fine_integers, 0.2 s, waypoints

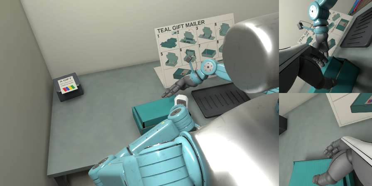R 564 41 930, -29 91 -31, 70 -2 -71, 64, tips 15 6 124, 21 87 125, 3 85 126. L 457 33 935, 43 -1 -90, -81 44 -39, 48, tips 15 -16 125, 21 -80 126, 4 -78 125. Base. Camera -176 325 1666, 73 -16 -67, -28 -96 -7
56419,4073,93015,-16477,-9332,-2831,6442,1460,649,12405,2099,8679,12539,327,8504,12555,45677,3330,93458,-14516,23390,-3445,4797,1521,-1608,12470,2106,-8024,12551,419,-7786,12508,0,0,0

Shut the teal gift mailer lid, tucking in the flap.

56406,4099,93061,-16466,-9302,-2802,6382,1469,661,12408,2095,8699,12538,303,8254,12533,44881,3474,92948,-14900,23998,-2876,4713,1461,-1645,12461,2101,-7969,12547,423,-7806,12504,-7,5,0
